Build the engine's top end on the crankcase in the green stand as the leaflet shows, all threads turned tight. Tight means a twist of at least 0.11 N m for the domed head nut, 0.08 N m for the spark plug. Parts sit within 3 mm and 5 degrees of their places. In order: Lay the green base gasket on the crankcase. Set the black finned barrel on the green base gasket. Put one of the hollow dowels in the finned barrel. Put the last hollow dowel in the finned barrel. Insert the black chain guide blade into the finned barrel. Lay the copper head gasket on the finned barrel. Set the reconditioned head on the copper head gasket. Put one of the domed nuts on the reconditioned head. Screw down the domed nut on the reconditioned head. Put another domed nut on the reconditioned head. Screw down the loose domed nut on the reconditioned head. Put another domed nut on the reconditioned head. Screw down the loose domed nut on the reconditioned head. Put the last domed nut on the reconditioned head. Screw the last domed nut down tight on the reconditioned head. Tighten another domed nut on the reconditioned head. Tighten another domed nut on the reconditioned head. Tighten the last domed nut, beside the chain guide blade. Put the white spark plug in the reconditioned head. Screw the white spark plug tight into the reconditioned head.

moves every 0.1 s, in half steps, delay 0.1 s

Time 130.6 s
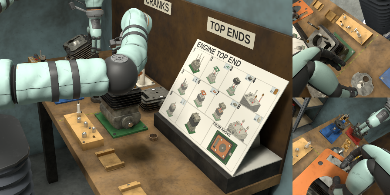C526 R480611534499600499454501589011t514522592i515554592m505537553e484577444 L450610590478590538461456581048t513491605i520430605m505430605e380555593

R485498580
R487498577
R489504559
R491510537
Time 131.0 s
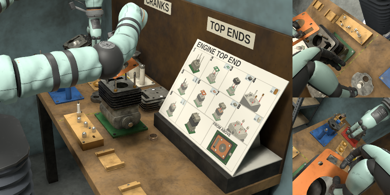C526 R477611553499600499454501589011t514522592i515554592m505537553e474576463 L450610590478590538461456581048t513491605i520430605m505430605e380555593

R496506514
R500500500
hold
R499496494501500498500
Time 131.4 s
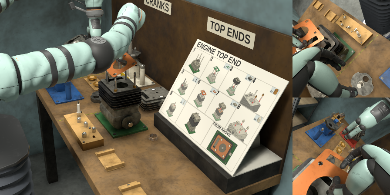C526 R476613558500600499454500589011t514522592i515554592m505537553e469576469 L450610590478590538461456581048t513491605i520430605m505430605e380555593

R498496496
hold
R502496489
R507496481
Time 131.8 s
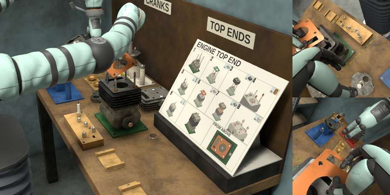C526 R476613558500600500454500589011t514522592i515554592m505537553e469576469 L450610590478590538461456581048t513491605i520430605m505430605e380555593

R506500483
R504504490
R499506494
R498506496t499509495i501492497
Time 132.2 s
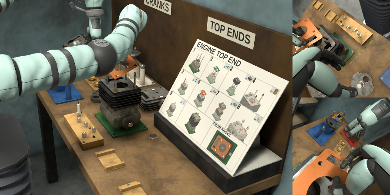C526 R478614556500600500454500589011t514522592i515554592m505537553e471577467 L450610590478590538461456581048t513491605i520430605m505430605e380555593

R498506496
R498506496
R499506494
R499506494
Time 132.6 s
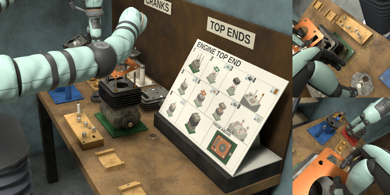C526 R478616556500600500454500589011t513523591i514554592m505537553e471578467 L450610590478590538461456581048t513491605i520430605m505430605e380555593

R498506496
R498506496
hold
hold
